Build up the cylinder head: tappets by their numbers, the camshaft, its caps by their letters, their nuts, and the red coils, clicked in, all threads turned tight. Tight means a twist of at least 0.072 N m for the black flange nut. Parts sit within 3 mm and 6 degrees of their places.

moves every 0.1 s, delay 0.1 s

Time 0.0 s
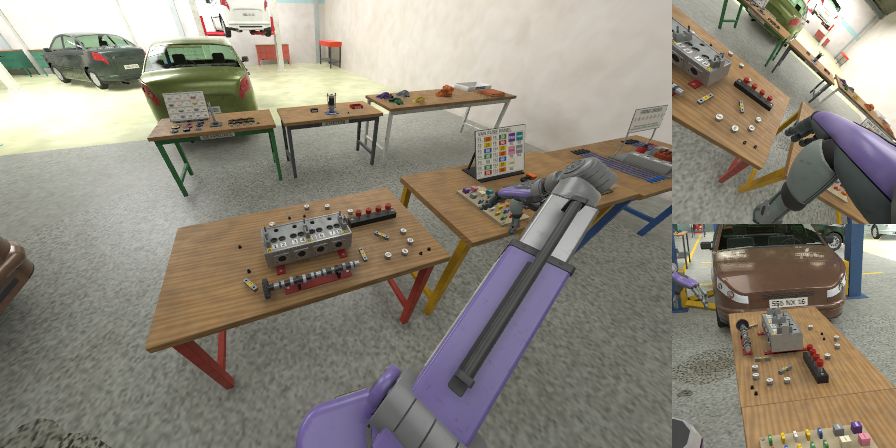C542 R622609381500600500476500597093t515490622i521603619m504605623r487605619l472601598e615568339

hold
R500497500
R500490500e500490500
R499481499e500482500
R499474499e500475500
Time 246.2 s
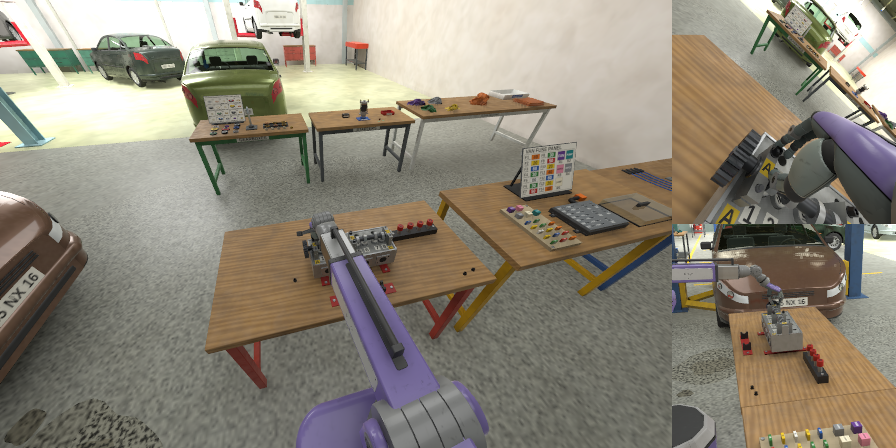C542 R475676424501600500469500595025t515529622i525572624m506566623r491531578l482532570e495624376

Ri499493499
R500499500i500499500m500501500
Rm500501500
Ri500502500
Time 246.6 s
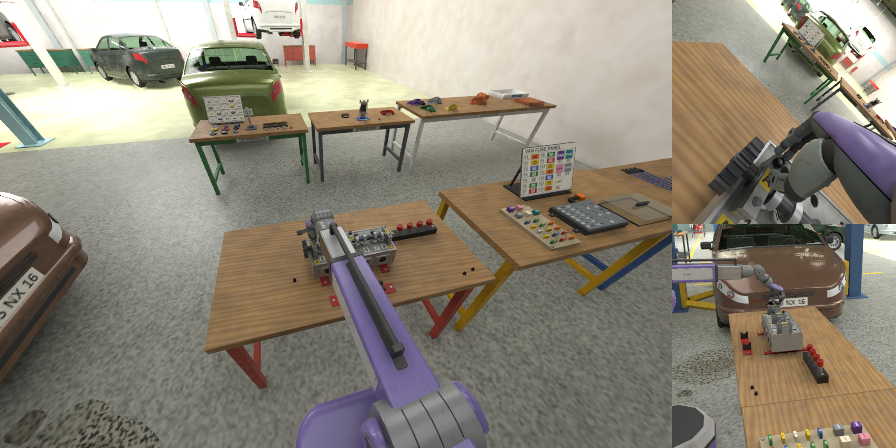C542 R472676426501600500463500593021t515529622i524565623m506566623r491531578l482532570e494625377

R501499500500504500500
R501499499500511500500i500501500
R506498501500513501500
R515498505500508501500
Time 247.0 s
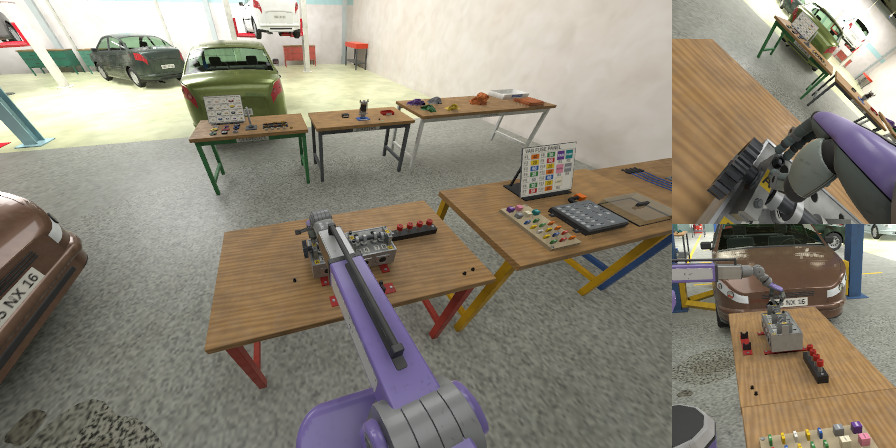C542 R472676426501600500471500596021t515529622i524566623m506566623r491531578l482532570e493625376

R518499510
R509499514
R492499511
R473499501
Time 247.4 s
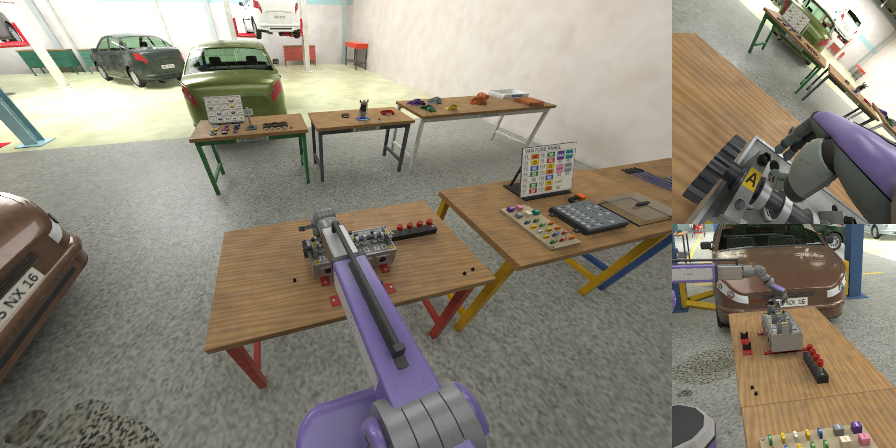C542 R476676430500600500475500597022t515529622i524566623m506566623r491531578l482532570e495625379

R472499485
R486499471
R508499473t509506499
R530499489t502502500
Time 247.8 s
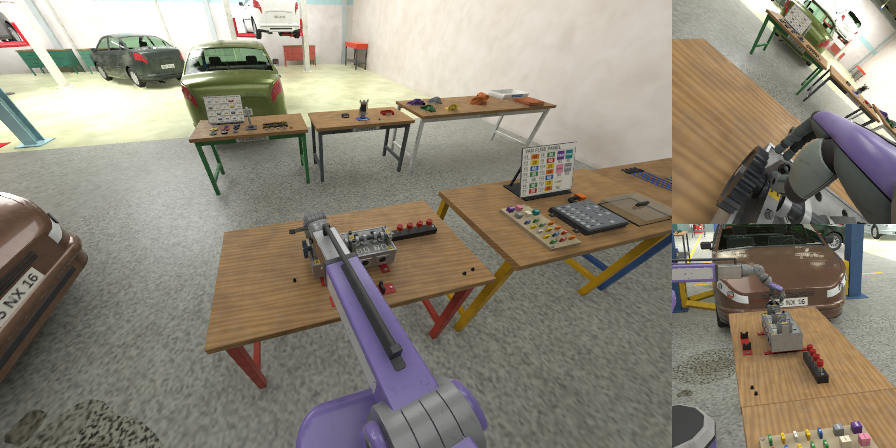C542 R470676423500600501475499597024t515529622i524566623m507570624r491531578l482532570e490624373

R532499510499501500500
R517500526t499500500m499490497
R497500527i497493500
R472499511i499497500m500499500
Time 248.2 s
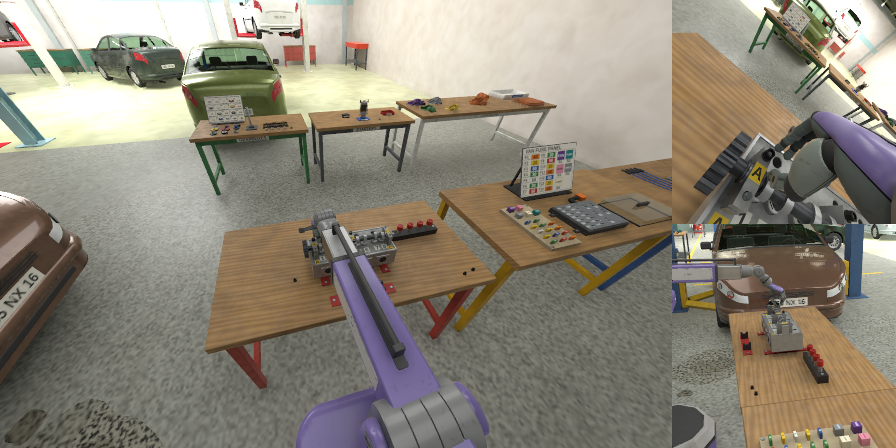C542 R477676429500600499476500597022t515529622i524567623m506566623r491531578l482532570e495624377

R473499493501496500500
R494499485501488501500
R508499486500475501500t514503501
R509499492499459500500t509504500
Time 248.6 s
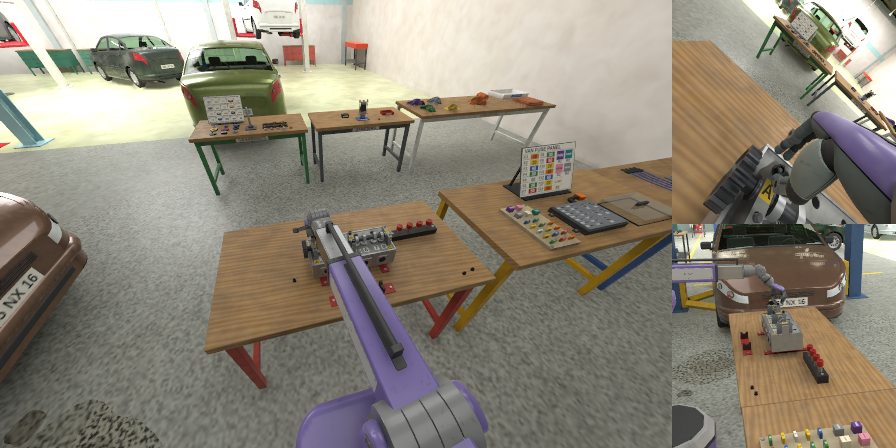C542 R471676426500600500460500592022t514528622i524566623m506566623r491531578l482532570e494625379

R504499498500459500500t502501500
R502498500501475501500t499500500
hold
hold
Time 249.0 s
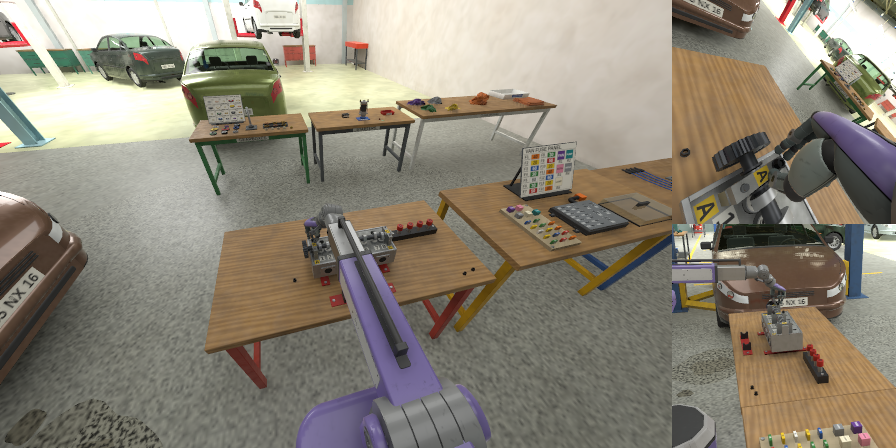C542 R472676426500600500429500571021t516529622i524566623m506566623r491531578l482532570e501625384

hold
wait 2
R501500499
hold
hold
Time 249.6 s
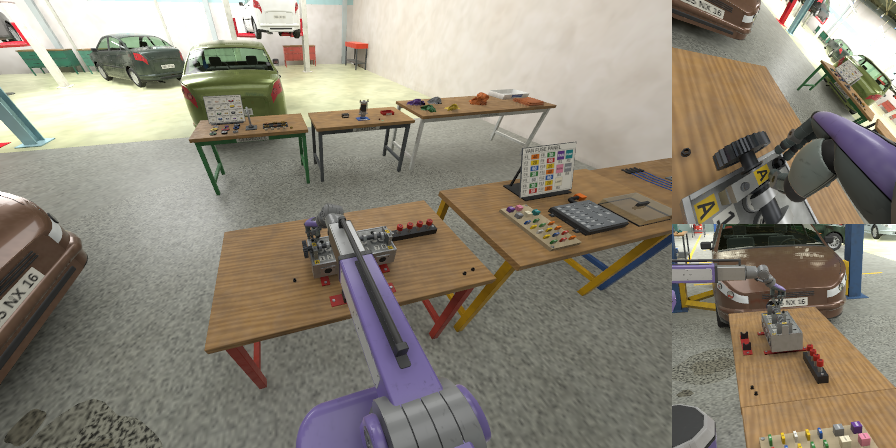C542 R472676426500600500429500571021t515529622i524566623m506566623r491531578l482532570e501625384

hold
R501499500500501500500t500504500i500494499m500496500
R501499500500502500500t500505500i500493499m500495500
R501499499500502500500t500505500m500495500
R501499499500502500500t500505500i500496499m500495500
R501499499500502500500t499504500m500495500
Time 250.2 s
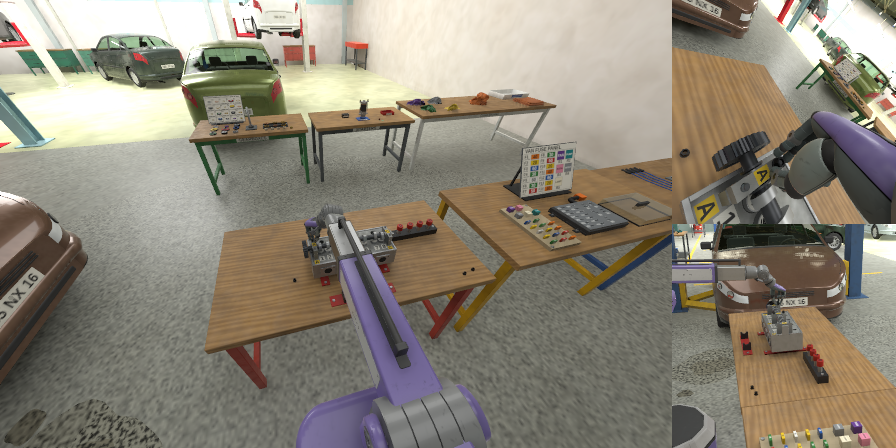C542 R472677426500600500431500572011t516534622i524559622m506561623r491531578l482532570e500625384

R501499499500503500500t499504500m500499500
R501499499500504500500t501508496i499497499m500495497r500499498l501500499
R501499499500505500500t502518492i498492498m499489495r500499496l501499496
R501499499500511500500t503524487i498488496m499485492l502499496
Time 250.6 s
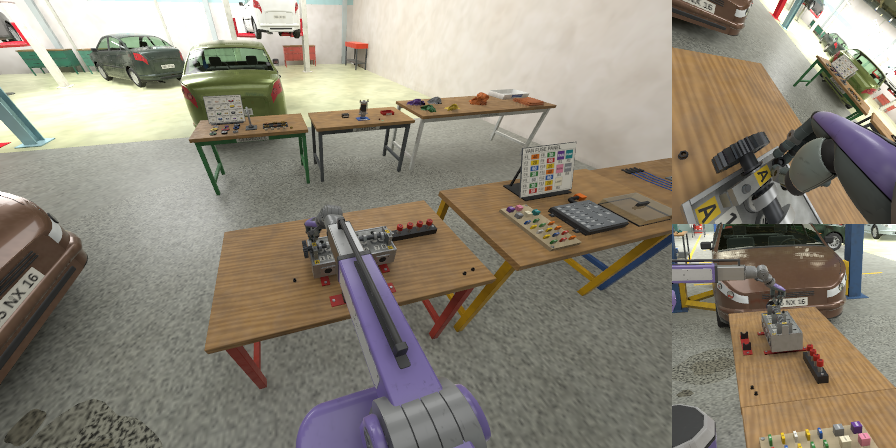C542 R472676426500600500434500575007t515537622i524558622m507560624r492531578l482532570e500625383

R501499499500516500500t502520491i498490497m499487494r500499496l502499496
R501499499500515500500t502515493i499493498m499490495r500499496l502500496
R501499499500511500500t502515493m499488495r500499496l501499496
R501499499500509500500t503517492r500499496l501499496
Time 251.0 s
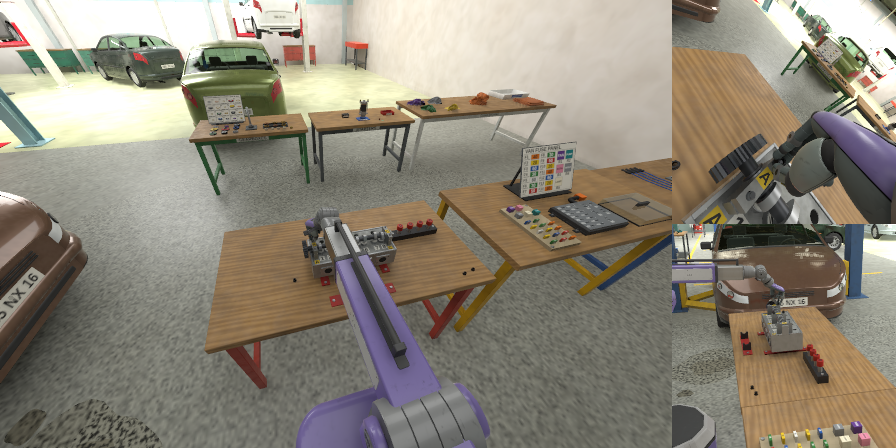C542 R472677426500600500448500585004t515538621i523555621m507560623r492530574l483531565e497625380

R501499499500508500500t503516493m499489495r500499496l500499496
R501499499500508500500m499488494r500499496
R501499499500508500500t504516493r500499496l500500498
R501498500500509500500t504515493m499489495r500499496l501501498
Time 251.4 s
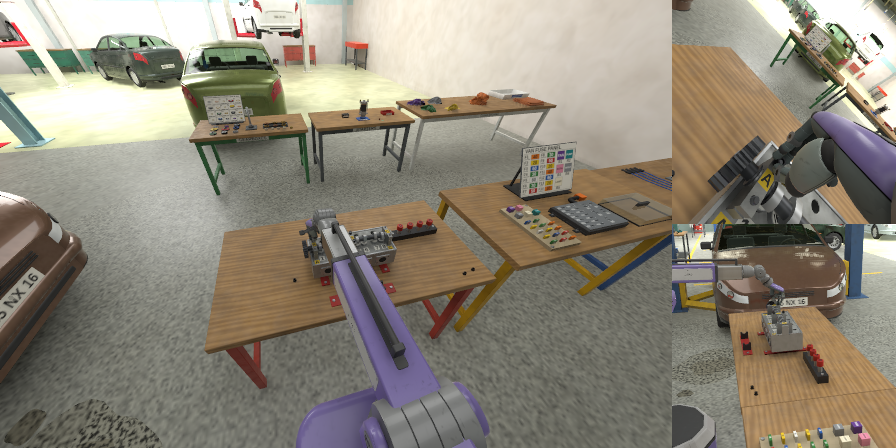C542 R472677426500600500460500591004t514538621i524555621m506559623r492529569l483530559e494625378

R501498499500508500500
R501499499500508500500r500500497l500501499
R501499499500508500500
R501498500500509500500t506517493i498492497m500489495r500500497
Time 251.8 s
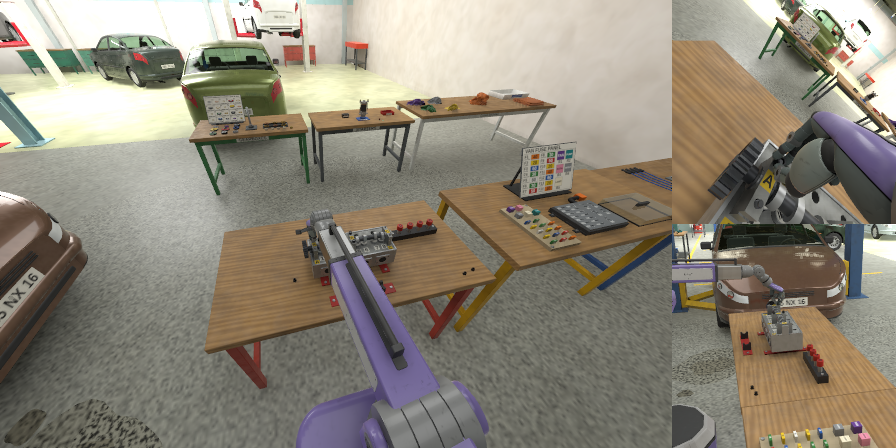C542 R472677426500600499470500595003t513538621i524555621m505558622r492528566l483531557e492625376

R501498500500510500500
R501499500500515500500
R501499499500521500500
R501499499500524500500t507517494i498494498m500489496r500501498
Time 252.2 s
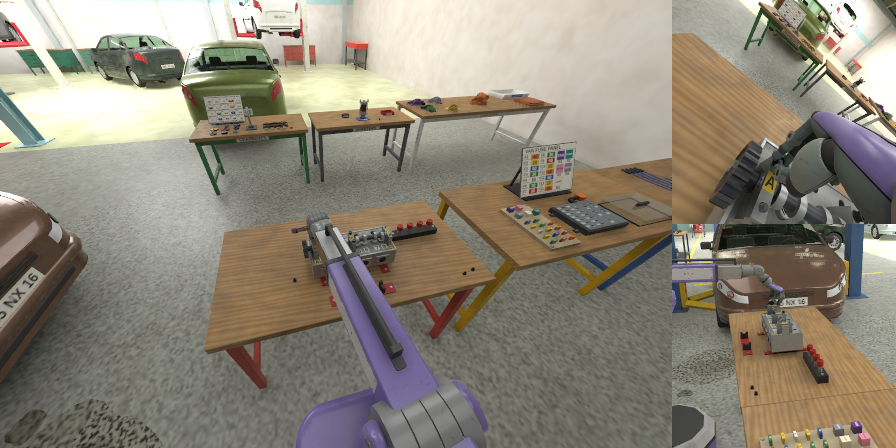C542 R472677426500600499487501599002t513538621i524554621m506558622r492528565l483531557e488625375

R502499499500525500500t508516494
R502499500500525500500t509515494i498495498m499489495
R501499500500498500500t510512496i498497499m499490496l501500500
R502499499t511512495m499489495
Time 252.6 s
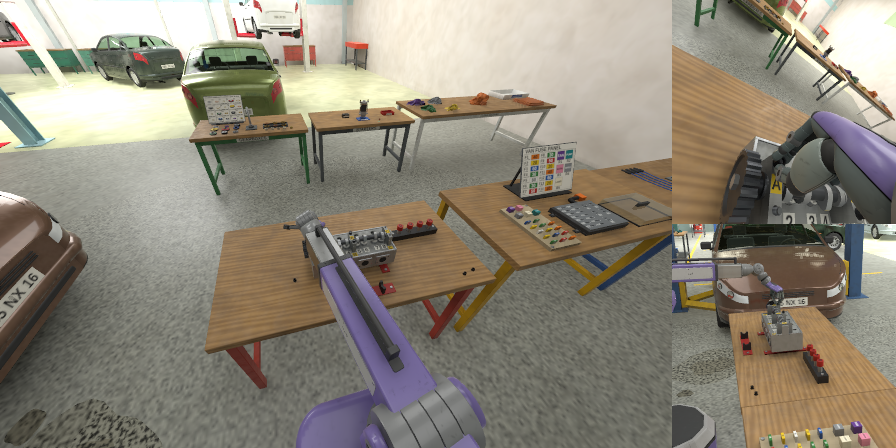C542 R472677426500600500519500598003t511538621i524552620m506560624r492529564l483531557e482625375

Ri499499500
Rt505512495i499497499
Rt498508497i499496499
R501499499
hold
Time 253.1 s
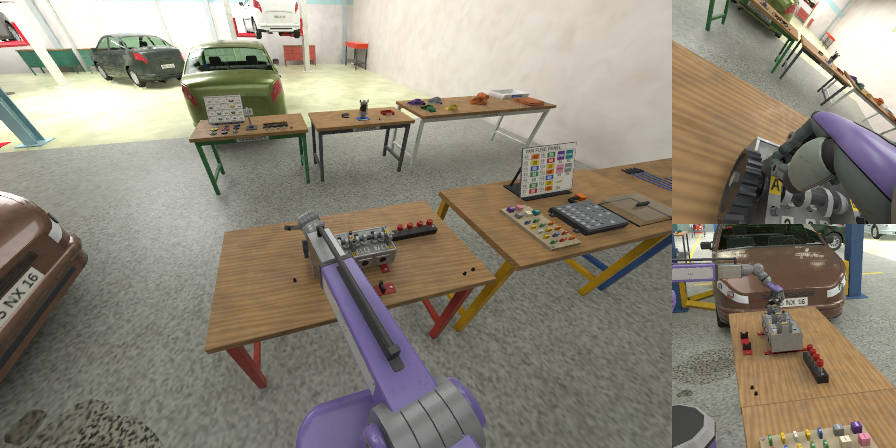C542 R471677426500600500507500600001t520540621i523553621m507559623r492529564l483531556e484625375

hold
Rt497508497i499498500
R501499499500500500500
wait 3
Rt496508497i500499500
R502499499t498505499m499494498
R503499499500502501500t500501500i499500500m500499500r500500499
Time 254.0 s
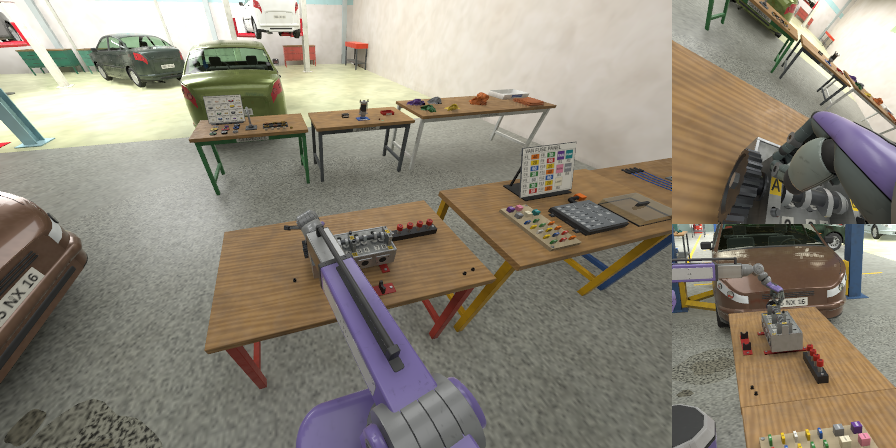C542 R471677426500600500507500600001t519540621i523553621m507559623r492529564l483531556e483625375

Rt500499500i500501500m500501500r500499500
R503499499500500500500r499500500
R502494498500497500500t500499499i500501500m500501499r500501500
R500483496500496500500t500498500r500501500
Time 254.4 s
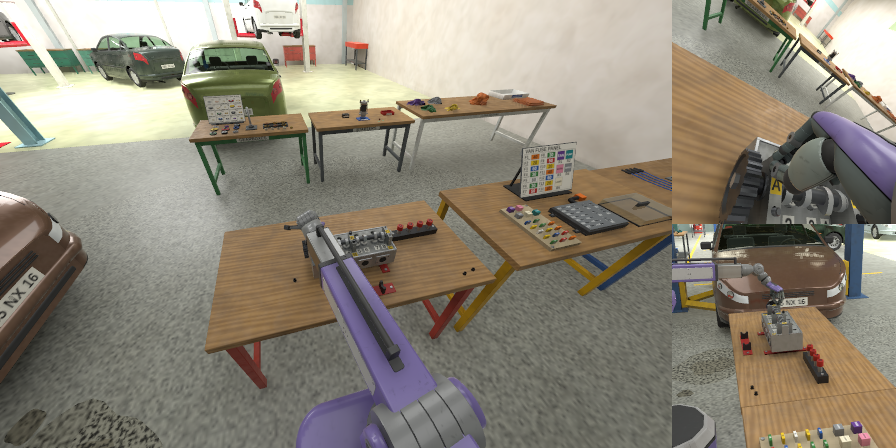C542 R471676426500600500508500600004t519539621i524554621m506561624r492528564l483531556e484624374

R496474492500493500500t500495500i500504501m500504499
R489475485500488500500t498491501i500511502m500507500r499500503l500500506
R483481480500483501500t497488501i500514502m500509500r499499506l499500505
R481487477500481501500t497487501i500514501m500509500r499501509l499500509
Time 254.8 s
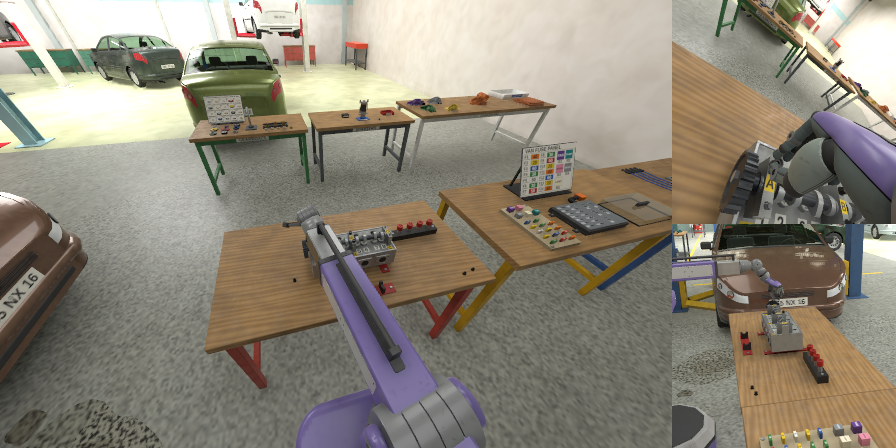C542 R469669423500600500498500600012t519535621i524559622m506565623r493529565l483531557e484618372

R480492476500481500500t497491500i500509500m500505500l500500505
R480498476500480500500m500502500r500502505l500500506
R480506476500480500500r500501503l500500504
R481516476500480501500r500501503l500500504
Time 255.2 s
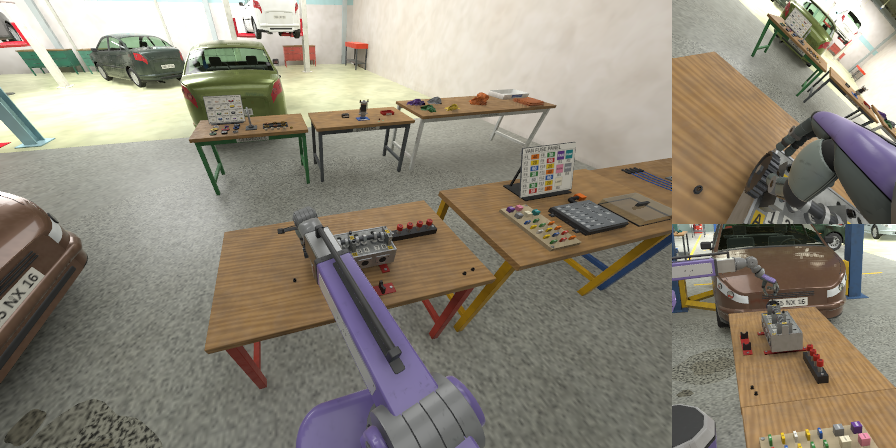C542 R460666413500600500468500595035t515522622i524572623m506573623r492530575l482531566e483616364

R482528477500482501500l500501502
R484540480500484501500l500501502
R487550484500487500500
R491554488500490500500r500500501l500501502
